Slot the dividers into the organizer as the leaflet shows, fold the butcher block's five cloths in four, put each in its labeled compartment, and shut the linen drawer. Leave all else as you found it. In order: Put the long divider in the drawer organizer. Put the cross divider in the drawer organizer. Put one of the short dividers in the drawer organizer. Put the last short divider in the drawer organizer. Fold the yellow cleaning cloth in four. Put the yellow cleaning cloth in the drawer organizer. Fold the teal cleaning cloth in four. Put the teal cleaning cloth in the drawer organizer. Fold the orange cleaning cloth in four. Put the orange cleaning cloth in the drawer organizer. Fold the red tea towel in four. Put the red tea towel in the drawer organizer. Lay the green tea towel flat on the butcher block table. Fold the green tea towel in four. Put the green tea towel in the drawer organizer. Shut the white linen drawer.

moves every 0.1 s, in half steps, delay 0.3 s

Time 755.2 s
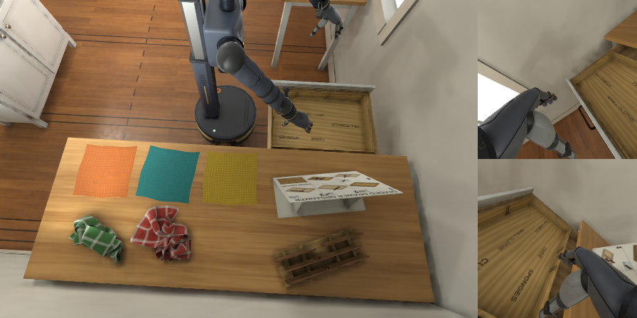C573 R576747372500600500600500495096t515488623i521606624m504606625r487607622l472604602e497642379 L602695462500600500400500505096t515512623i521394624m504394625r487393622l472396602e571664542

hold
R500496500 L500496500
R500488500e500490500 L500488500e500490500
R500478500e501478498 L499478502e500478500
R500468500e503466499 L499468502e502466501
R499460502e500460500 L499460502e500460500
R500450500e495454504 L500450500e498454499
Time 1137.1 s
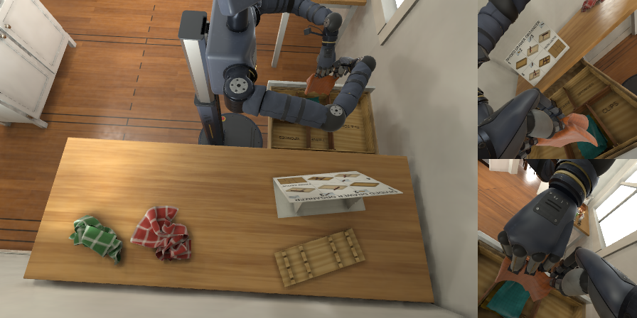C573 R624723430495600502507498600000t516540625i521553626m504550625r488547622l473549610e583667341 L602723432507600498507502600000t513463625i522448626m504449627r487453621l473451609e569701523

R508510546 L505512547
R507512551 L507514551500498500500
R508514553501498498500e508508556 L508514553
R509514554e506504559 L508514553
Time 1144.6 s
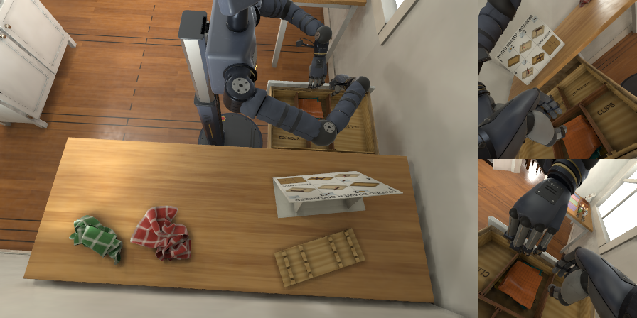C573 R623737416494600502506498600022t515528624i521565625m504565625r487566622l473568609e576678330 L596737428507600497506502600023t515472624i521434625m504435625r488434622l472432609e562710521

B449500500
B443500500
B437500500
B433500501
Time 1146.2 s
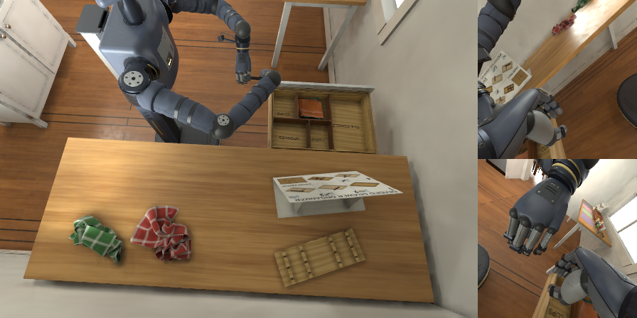C573 R531736422495600502506498600022t515528624i521565625m504565625r487566622l473568609e487678336 L504736434507600497506502600023t515472624i521434625m504435625r488434622l472432609e473710528

B500500495
B501500487
B500500478
R497498498 B500500471
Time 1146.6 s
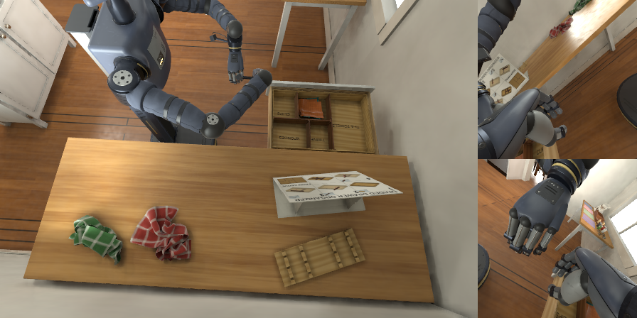C573 R524736423495600502506498600022t515528624i521565625m504565625r487566622l473568609e480678337 L497736435507600497506502600023t515472624i521434625m504435625r488434622l472432609e465710528

B500500463
R499500497 B500500456
L501500498 B500500450
B500500445
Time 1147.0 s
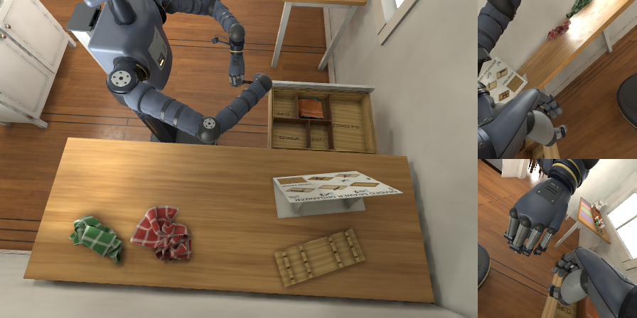C573 R525737415495600502511498599022t515528624i521565625m504565625r487566622l473568609e475678332 L498737429507600497511502599023t515472624i521434625m504435625r488434622l472432609e471710524

B500500439
L498500499 B500500433
L499500497 B500500428
R499500497 B500500424
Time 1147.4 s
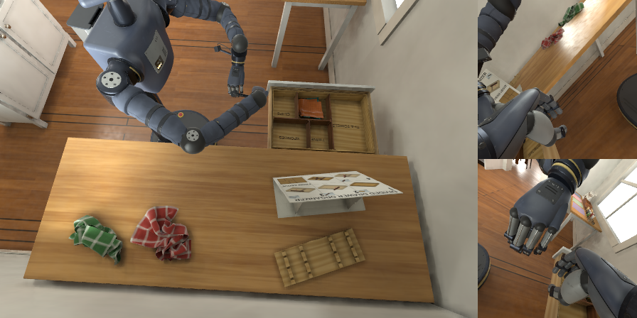C573 R522737396495600503526498597022t515528624i521565625m504565625r487566622l473568609e460678321 L498737413506600496525502597023t515472624i521434625m504435625r488434622l472432609e484710511

B500500421
B500500419
B500500417
B500500415
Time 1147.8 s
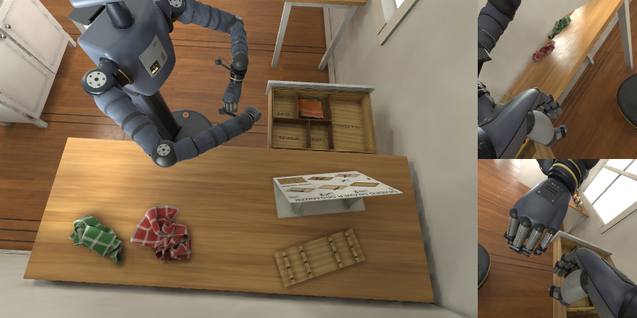C573 R512737369496600504545498589022t515528624i521565625m504565625r487566622l473568609e437678309 L492737391505600495545502589023t515472624i521434625m504435625r488434622l472432609e500710489

B500500415
B500500415
B500500416
B500500417
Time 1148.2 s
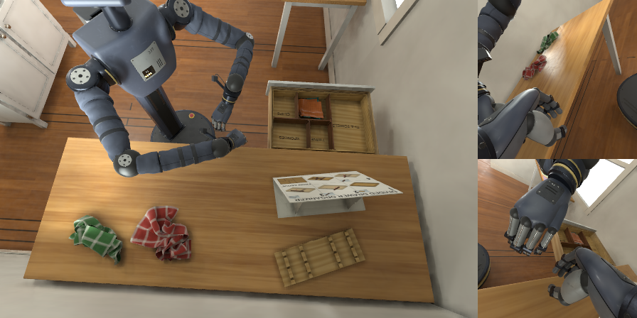C573 R494737341497600505566498575022t515528624i521565625m504565625r487566622l473568609e406678301 L481737367504600494566502575023t515472624i521434625m504435625r488434622l472432609e512710461

B500500420
B500500423
B500500427
B500500431
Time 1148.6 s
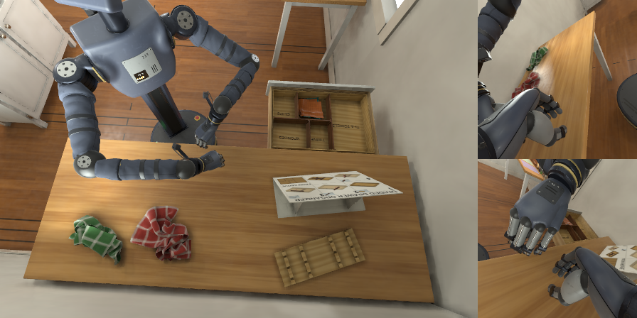C573 R470737318498600506582498557022t515528624i521565625m504565625r487566622l473568609e375678301 L463737347502600493582502557023t515472624i521434625m504435625r488434622l472432609e517710430

B500500436
B500500441
R502500501 B500500447
B500500454
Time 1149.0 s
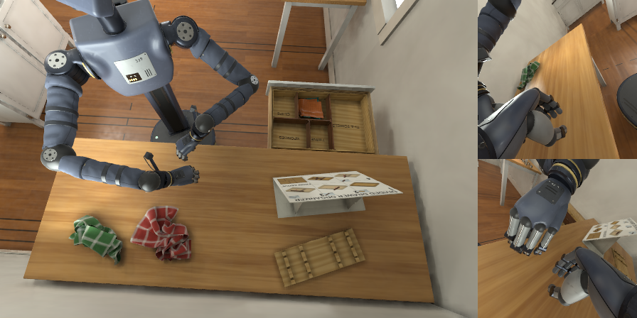C573 R444737304500600506593498537022t515528624i521565625m504565625r487566622l473568609e348678308 L444737333501600493593502537023t515472624i521434625m504435625r488434622l472432609e514710402

L502500501 B500500461
R502498501 B500500469
B500500476
R503500502 L502500501 B500500483
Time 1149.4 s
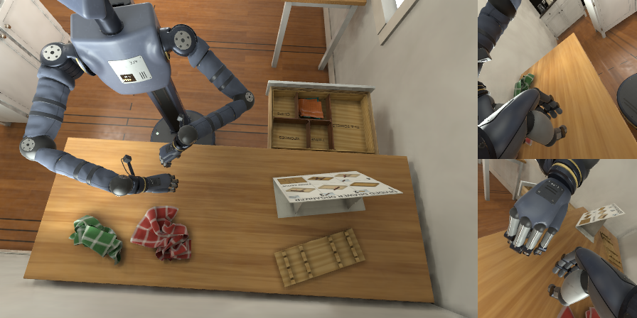C573 R422737296501600506598498521022t515528624i521565625m504565625r487566622l473568609e326678318 L426737325499600492598502521023t515472624i521434625m504435625r488434622l472432609e508710379

L503500502 B500500491
R502500501
hold
hold
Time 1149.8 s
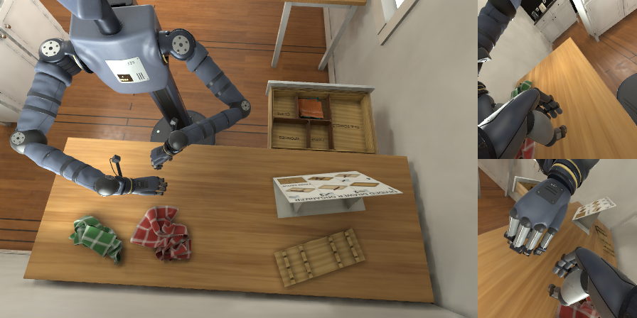C573 R414737295501600506599498514022t515528624i521565625m504565625r487566622l473568609e321678321 L420737323499600493599502514023t515472624i521434625m504435625r488434622l472432609e505710374

hold
hold
R492498497500504500500t500493500i500507500m500507500r500507500l500507500 L504498498500496500500t500507500i500493500m500493500r500493500l500493500
R486496496500510500500 L509496497500490500500
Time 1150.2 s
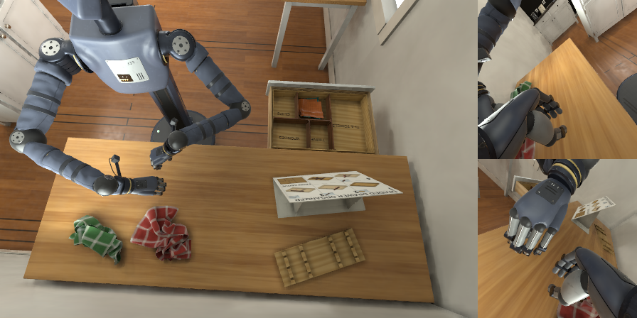C573 R414737295501600506599498514022t515528624i521565625m504565625r487566622l473568609e321678322 L420737323499600492599502514023t515472624i521434625m504435625r488434622l472432609e505710374

R477496494500516500500 L516492494501484498500
R470496492500520500500 L522490493501480498500t500502500
R462494489500524500500 L526488491501476498500
R458492487500528500500 L528490490503472499500
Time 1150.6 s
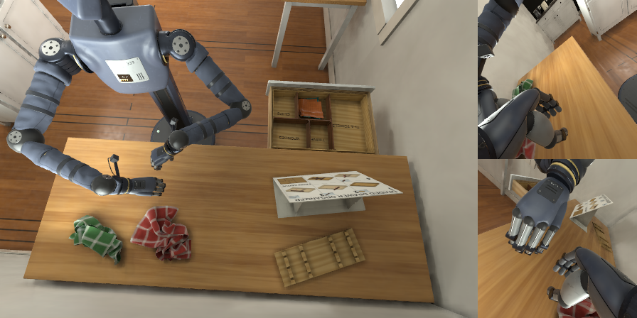C573 R412736294501600506600498509033t515522624i521571625m504571625r487572622l473574609e319677322 L421736323499600493598502519034t515478624i521428625m504429625r488428622l472426609e506710374

R454490486501532503500 L532488488503470499500
R451490484501532503500e453470516 L533486486501468498500
R451490484500532500500 L531486487500468500500
R451490484500534500500 L523488487502468501500
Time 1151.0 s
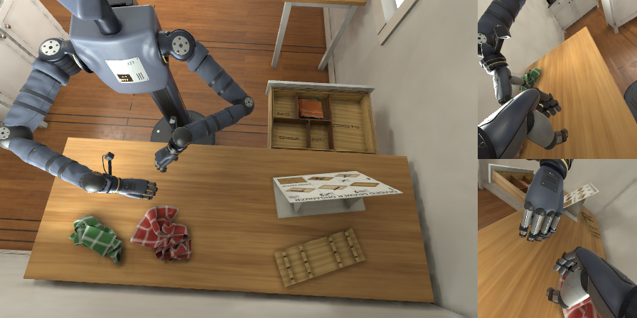C573 R404735291502600505600499490036t515521624i521572625m504572625r487573622l473575609e310675324 L427734321501600494593501537036t515479624i521427625m504428625r488427622l472425609e509708377

R452490485500534500500 L516490484502466501500
R455490484499534502500 L512492482500466500500
R464492485499532502500 L508494481500468500500
R473492487499532502500 L507494483502468501500
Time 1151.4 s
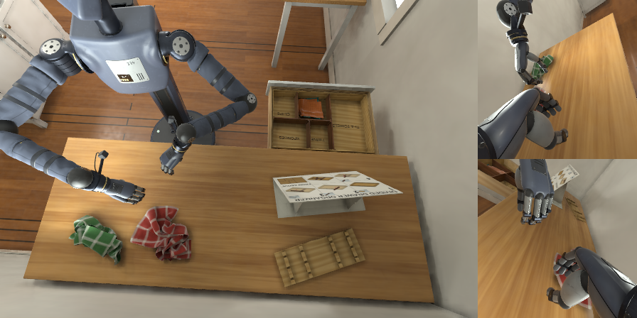C573 R392732287503600505593499463036t515521624i521572625m504572625r487573622l473575609e299669329 L434731317502600496579501561036t515479624i521427625m504428625r488427622l472425609e512707380

R480492487499534502500 L507492483501468503500
R486490486499534502500e499478502 L507492483499468502500
R487490487499534502500 L505494482499468502500
R488492489499532502500 L505494482500466500500
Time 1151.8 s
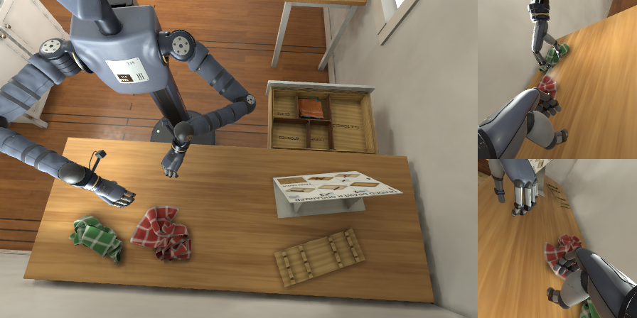C573 R386731285503600503583500444036t515521624i521572625m504572625r487573622l473575609e295666331 L435730314502600497565501576036t515479624i521427625m504428625r488427622l472425609e511707379

R486494488499534502500 L508494481500466500500
R487492487499534502500 L506492480499468502500
R487490487499532502500 L508492481499468502500
R487490487499532502500 L507492483501468503500
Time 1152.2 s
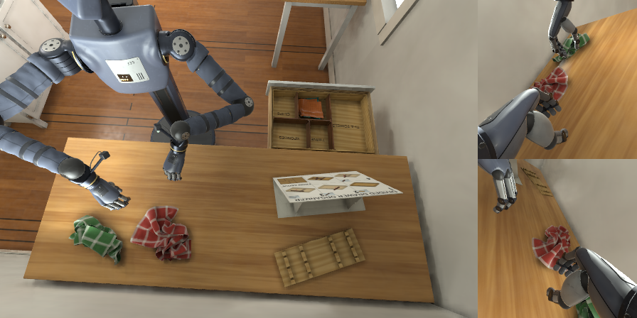C573 R383729282503600502567500425036t515521624i521572625m504572625r487573622l473575609e294663332 L436728310502600497544501590036t515479624i521427625m504428625r488427622l472425609e509709377

R489492488497532501500 L507492483502468501500
R488492489496532502500 L505494482500470500500
R489494491499528502500e508492496 L504496486500474500500
R491494492499522502500e511488495 L503496488500478500500
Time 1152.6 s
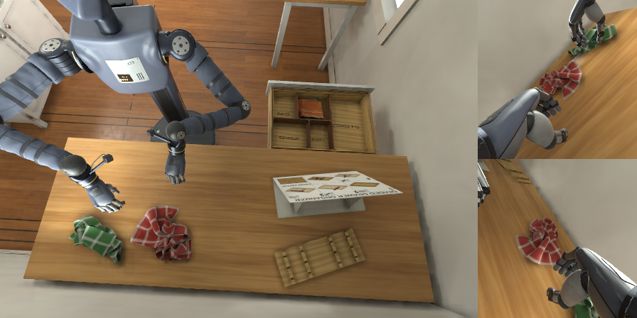C573 R380727278502600500544499410036t515521624i521572625m504572625r487573622l473575609e295662331 L438727305500600498518502598036t515479624i521427625m504428625r488427622l472425609e504710372

R494496494499516502500e508496496 L504496491500482500500
R496496495499512502500e508500496 L502496494500488500500
R495498497500510500500 L502498497500492500500
R495498497500508500500 L502498497500492500500
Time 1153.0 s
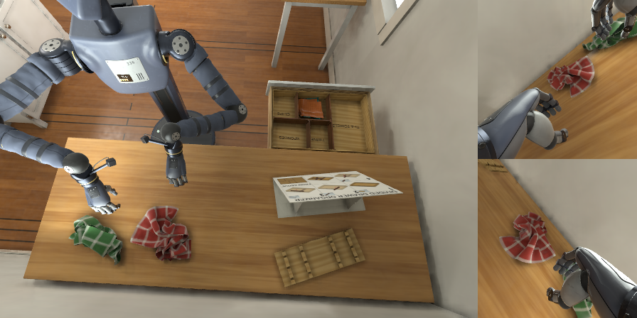C573 R378726277501600498529498404036t515521624i521572625m504572625r487573622l473575609e296661331 L439726303501600498503502600036t515479624i521427625m504428625r488427622l472425609e501711370

hold
hold
hold
L500500500
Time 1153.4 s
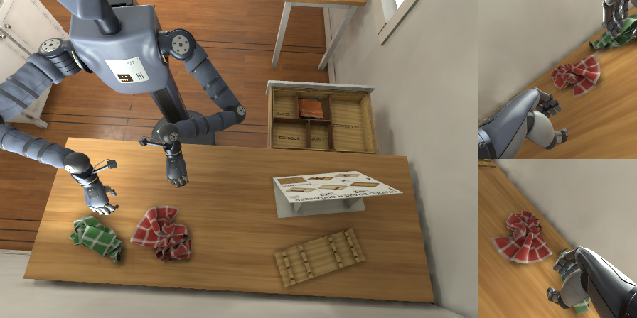C573 R377725276501600498522498402036t515521624i521572625m504572625r487573622l473575609e297661330 L439725302500600498496502600036t515479624i521427625m504428625r488427622l472425609e500711368

B501500500
B510500499
B525500499
B539500500
R502508487 B547500500
B548500500
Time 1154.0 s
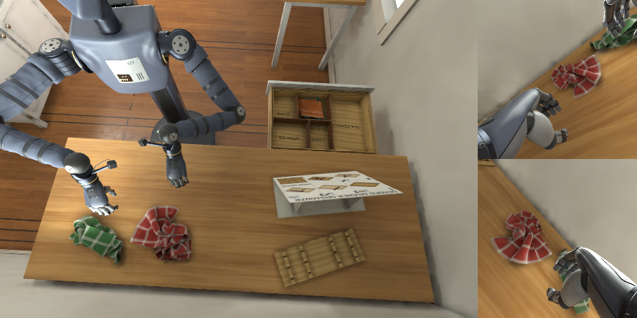C573 R377725274501600498522498402036t515521624i521572625m504572625r487573622l473575609e298661326 L439724300500600498496502600036t515479624i521427625m504428625r488427622l472425609e500711363

B541500500
B526500500
L498494511
hold
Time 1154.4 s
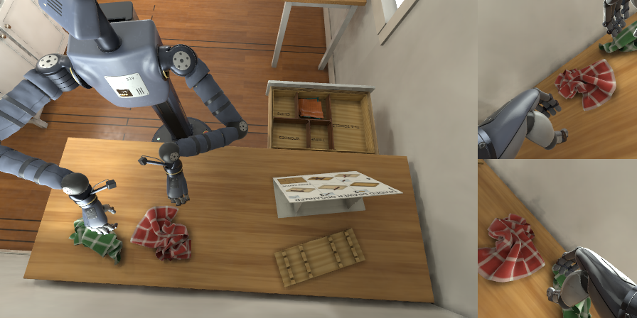C573 R380726255501600499522499402036t515521624i521572625m504572625r487573622l473575609e300661311 L442726281500600499496501600036t515479624i521427625m504428625r488427622l472425609e502711348

hold
hold
hold
hold
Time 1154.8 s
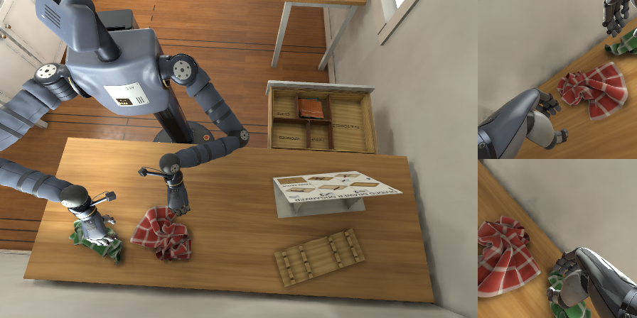C573 R380726249501600499522499402036t515521624i521572625m504572625r487573622l473575609e300661304 L443726275500600499496501600036t515479624i521427625m504428625r488427622l472425609e503711342

hold
hold
hold
hold
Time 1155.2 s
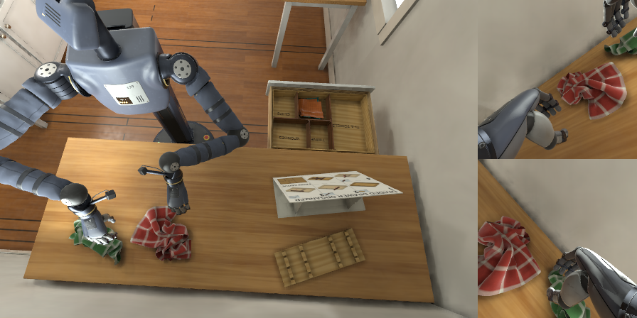C573 R380726249501600499522499402036t515521624i521572625m504572625r487573622l473575609e300661304 L443726275500600499496501600036t515479624i521427625m504428625r488427622l472425609e503711342

R502502497500496500500t500501500i500501500r500498500l500498500 L498504496500502500500t500498500i500501500m500501500r500502500l500502500
R503504495500492500500t500505500i500499500m500499500 L493506496t500494499i500503499m500502499
R503504495500486500500t500502500i500498500m500498500 L489506495500504500500t500498500i500501500m500501500
R504506493500482500500t500503500i500499500m500499500 L487508494500506500500t500495499i500503500m500502500
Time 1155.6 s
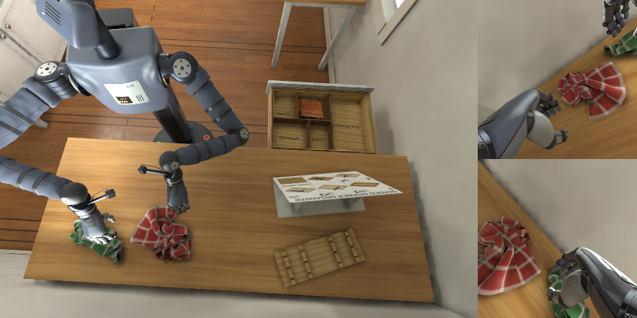C573 R380725250501600498522498402036t515521624i521572625m504572625r487573622l473575609e300661304 L443725276500600498496502600036t515479624i521427625m504428625r488427622l472425609e503711342

R507508490500478500500t500499500i500499500m500499500 L484512492500508500500t500501500i500499500m500500501
R509510487500474500500t500502500 L481516489500510500500t500495500i500502500m500501500
R511512488500472500500t500499500 L480516487500510500500t500503501i500499500
R511512488500470500500 L479516488500510500500
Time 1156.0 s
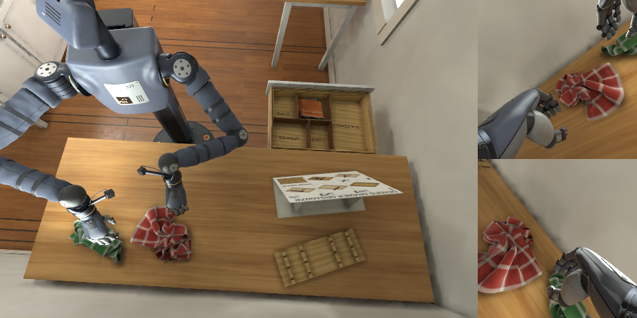C573 R381726249501600498531498405031t515524624i521571625m504571625r487571622l473573609e300662304 L441727275500600498499502600031t515475624i521429625m504429625r488429622l472427609e502711341

R511510488498470499500 L477516487499510502500
R509510487498470499500 L477516487499510502500
R511510488500470500500e512500493 L479516488500510500500
R511510488500470500500 L479516488500510500500
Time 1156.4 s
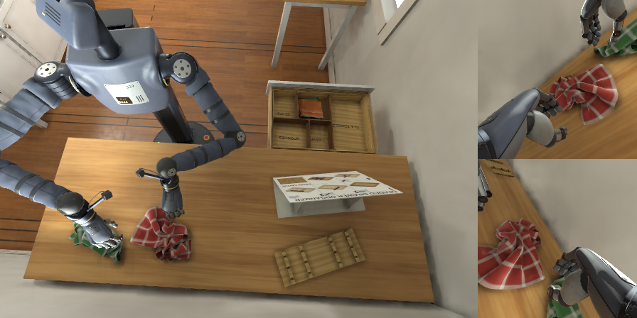C573 R383729246501600499550499413031t515524624i521570625m504571625r487571622l473573609e301663304 L436730272500600499506501600030t515475624i521430625m504430625r488429622l472427609e500713340

R511510488500470500500 L481518489500510500500i500501500
R509512487500470500500 L481518489500508500500
R509510487498470499500 L482518491499506502500
R511512488500470500500 L484520492499506502500
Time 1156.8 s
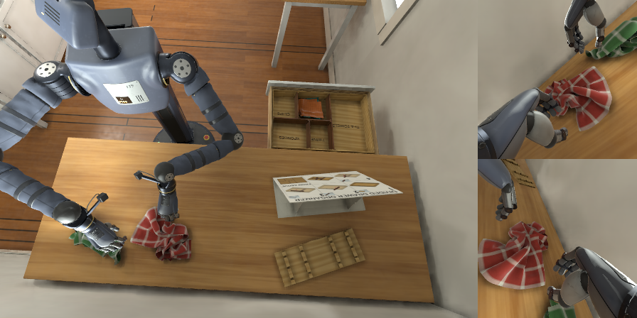C573 R386731243501600499568498427032t515524624i521570625m504571625r487571622l473573609e302664303 L432734269500600499514501599032t515477625i521429625m504430625r488429622l472427609e497713339

R511510488500470500500 L490524493500506500500
R511510488500468500500 L492524494500506500500
R511512488500470500500 L493524496
R509516487500472500500 L494526498498502499500
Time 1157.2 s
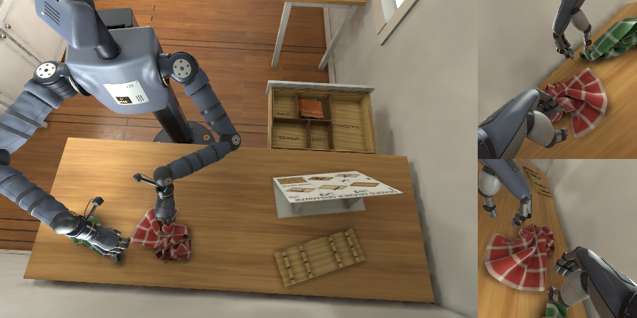C573 R388734240501600499584499446032t515524624i521570625m504571625r487571622l473573609e306670301 L427738267499600499520501598032t515477625i521430625m504430625r488429622l472427609e494715338

R509526489498476499500 L496526499
R507538493498484499500 L498526499
R505542496500492500500 L500522500
R506540499500496500500e514514497 L499518502
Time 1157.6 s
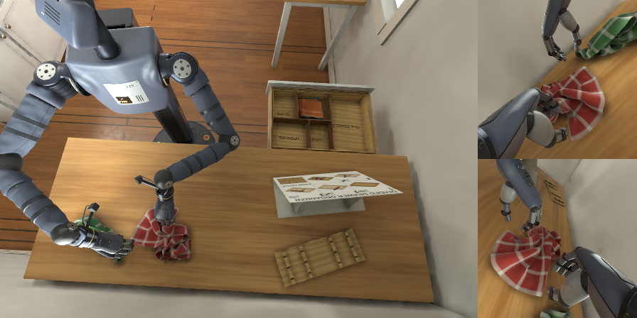C573 R390737237502600500594498465032t515524624i521570625m504571625r487571622l473573609e312676299 L426744266500600498522502597032t515477625i521430625m504430625r488429622l472427609e493717339

R504534501e512512496 L500512500
R501524498 L502508501
R503520499 L502504501
R502518501 L500506500
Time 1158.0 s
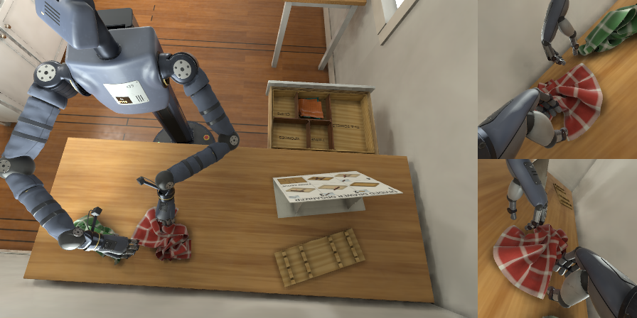C573 R392746237502600500596498471032t515524624i521570625m504571625r487571622l473573609e315681299 L426749266500600498522502597032t515477625i521430625m504430625r488429622l472427609e493719340

R502510501
hold
hold
R499508502 L499506502
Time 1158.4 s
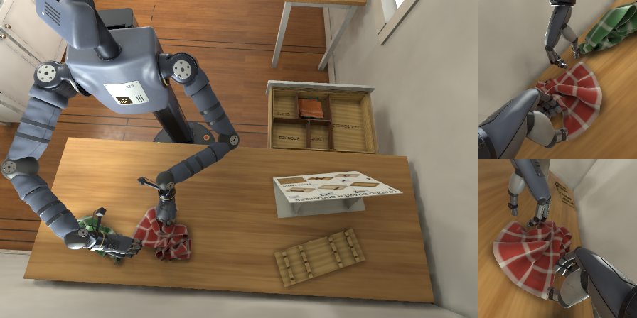C573 R392750237502600500596498471032t515524624i521570625m504571625r487571622l473573609e316683299 L426750266500600498522502597032t515477625i521430625m504430625r488429622l472427609e493719341

R500516500 L500514500
R500522500 L500522500
R500524500 L502526501
R500526500 L501528503
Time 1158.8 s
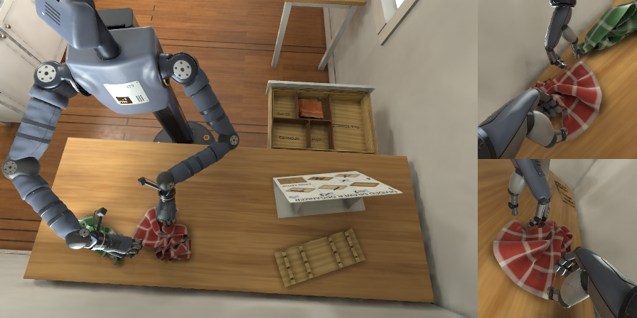C573 R392751237502600499596498471032t515524624i521570625m504571625r487571622l473573609e316683299 L426751266500600498522502597032t515477625i521430625m504430625r488429622l472427609e493719341

R502526501 L500526500
R502522501 L500522500
R501516498i500501500r500497500l500497500 L500516500
R500512500t500505499i500499500m500499500r500495500l500495500 L500512500
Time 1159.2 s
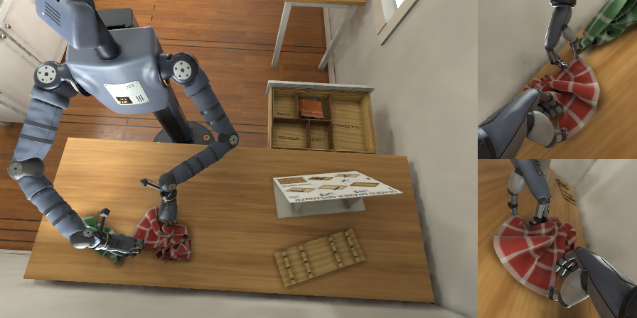C573 R392756237502600500596498471032t515524624i521570625m504571625r487571622l473573609e318687299 L426756266500600498522502597032t515477625i521430625m504430625r488429622l472427609e493721343

R502508501t500507499i500497500m500498500 L500510500
R500504500 Li500499500
Rr500498500l500498500
Rt500501500m500499500r500498500l500498500 L500506500502500501500m500499500
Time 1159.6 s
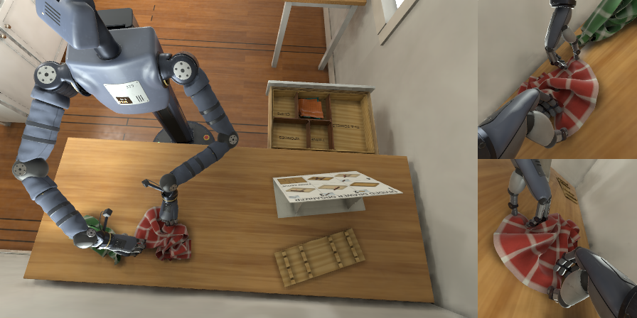C573 R392760237502600500596498471029t515526624i521570625m504570625r487568622l473570609e319689299 L426759266500600498522502597031t515477625i521431625m504430625r488429622l472427609e492723344

Rt500499500r500498500l500498500 Li500499501
Rt500499501m500499500r500498500l500498500
Rm500499500 Lt501496500i500502501m500504501r500505500l500505500
Rt500504500i500497500m500498500 Lt500495500i500505500m500504500
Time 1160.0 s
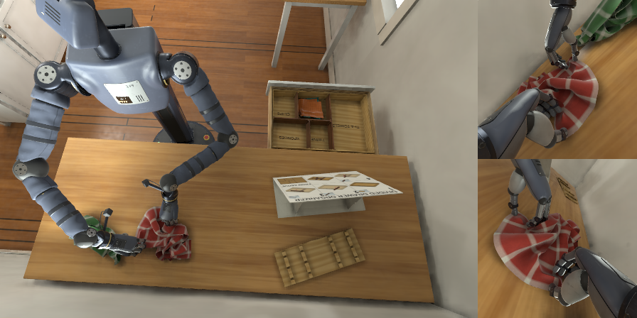C573 R392760237502600499596498471023t515530623i521568625m504569625r488565622l473567609e319689299 L426759266499600498522502597031t515477624i521430625m504430625r488429622l472427609e492723344

Rt501508498i500495499m500496499r500499500l500499500 Lt500495500i500506500m500505500r500506500l500505500
Rt501508498i500495499l500498500 L502506501t500495500i500507500m500506500r500506500l500505500
Rt501507498i500496499m500496499r500498500 Lt500495500i500506500r500505500l500505500
Rl500498500 Lt500495500i500507500m500505500r500506500l500505500
Ri500498500r500498500 Lt500495500i500508500m500506500r500506500l500505500
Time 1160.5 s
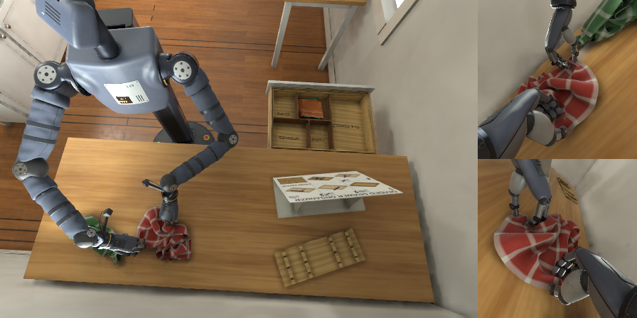C573 R392760237502600499596498471018t515532623i521565625m504567625r488563622l473565609e319689299 L426759266499600498522502597024t515473624i521433626m504434625r488434622l472432609e492723344

Rm500498500r500498500l500498500 Lt500495500i500508499m500506500r500506500l500505500
Rt500502500 Lt500495500i500509499m500506500r500506500l500505500
Ri500499500 Lt500495500i500508499m500506500r500506500l500505500
Ri500499500m500499500r500499500 Lt500495500i500507499m500506500r500506500l500505500
